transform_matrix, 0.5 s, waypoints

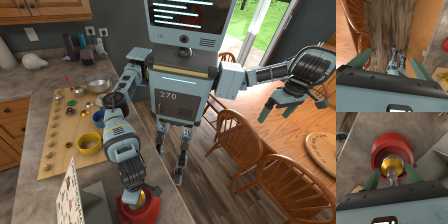R 597 -51 144, 1 0 -100, 100 8 1, 68. L 271 403 388, 0 0 -100, 49 -87 0, 110. Base. Camera 786 75 797, -71 -12 -69, -23 97 6
right matrix: -0.081 0.997 0.007 0.597 0.997 0.081 0.003 -0.051 0.003 0.007 -1.000 0.144; gripper: 0.068
left matrix: 0.874 0.485 0.002 0.271 0.485 -0.874 0.004 0.403 0.004 -0.002 -1.000 0.388; gripper: 0.110
base: 0.000 0.000 0.000

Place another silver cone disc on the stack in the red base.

right matrix: -0.081 0.997 0.007 0.596 0.997 0.081 0.004 -0.051 0.003 0.007 -1.000 0.239
left matrix: 0.874 0.485 0.003 0.271 0.485 -0.874 0.003 0.403 0.004 -0.002 -1.000 0.388
